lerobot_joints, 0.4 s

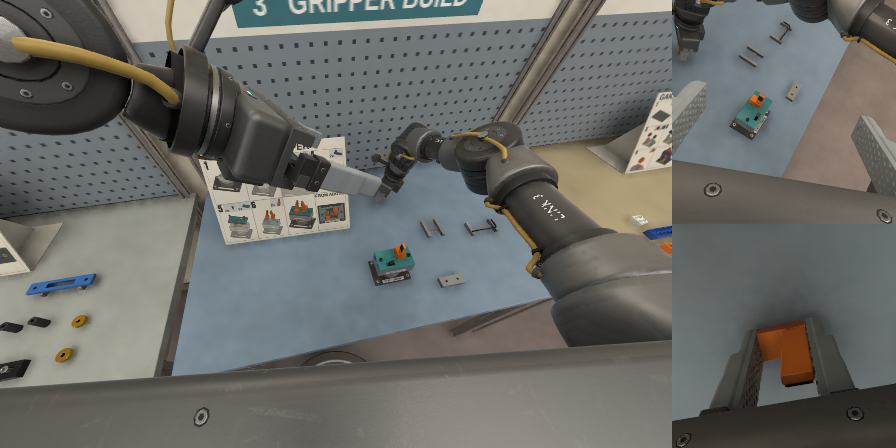R joints 84 11 -126 41 -44 26 -99, 706 -207 876, 14 20 -97, 81 -58 0, 33. L joints 138 29 -87 144 -41 -5 -13, 336 -17 1344, 32 -74 -59, -88 -47 12, 110. Torso joints 819. Base. Camera 124 -5 1505, 59 -4 -80, -6 -100 0
{"right_j1.pos": 84.0, "right_j2.pos": 10.7, "right_j3.pos": -126.3, "right_j4.pos": 41.4, "right_j5.pos": -44.1, "right_j6.pos": 25.8, "right_j7.pos": -99.1, "right_grip.pos": 30, "left_j1.pos": 138.0, "left_j2.pos": 29.0, "left_j3.pos": -87.0, "left_j4.pos": 143.7, "left_j5.pos": -41.3, "left_j6.pos": -4.6, "left_j7.pos": -13.3, "left_grip.pos": 100, "t1.pos": 818.5, "forward.pos": 0.0, "left.pos": 0.0, "turn_left.pos": 0.0}

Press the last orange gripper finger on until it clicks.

{"right_j1.pos": 87.7, "right_j2.pos": 13.3, "right_j3.pos": -124.9, "right_j4.pos": 48.3, "right_j5.pos": -46.0, "right_j6.pos": 23.9, "right_j7.pos": -99.0, "right_grip.pos": 0, "left_j1.pos": 138.1, "left_j2.pos": 29.0, "left_j3.pos": -87.0, "left_j4.pos": 143.8, "left_j5.pos": -41.3, "left_j6.pos": -4.7, "left_j7.pos": -13.1, "left_grip.pos": 100, "t1.pos": 818.6, "forward.pos": 0.2, "left.pos": 0.0, "turn_left.pos": 0.0}
